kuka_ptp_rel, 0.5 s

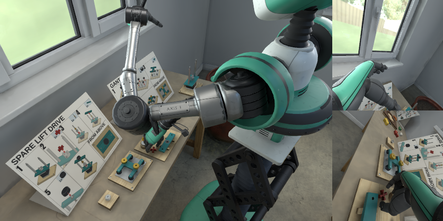R joints 45 -6 -87 63 40 -39 -14, 368 239 30, 24 -2 -97, 8 100 0, 25, tips 15 19 124, 15 74 125, 6 43 75, -10 40 66, -21 39 59. L joints 66 47 -41 107 -108 53 -110, 546 66 549, 13 -83 -54, -99 -6 -15, 96, tips 15 12 123, 21 -106 124, 4 -106 125, -13 -107 122, -28 -104 102. Torso joints 393. Base. Camera -156 672 844, 54 -54 -65, -71 -71 0

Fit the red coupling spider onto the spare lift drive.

R: PTP_REL {A1 -0.32, A2 -0.25, A3 -0.09, A4 -0.83, A5 0.03, A6 0.59, A7 -0.37}
R: GRIP(14.3)
R: SET_thumb({thumb_x -0.1, thumb_y 9.3, thumb_z 0.0})
R: SET_index({index_x 0.0, index_y -7.5, index_z -0.2})
L: PTP_REL {A1 -0.02, A2 0.01, A3 0.01, A4 -0.04, A5 0.03, A6 -0.02, A7 -0.05}
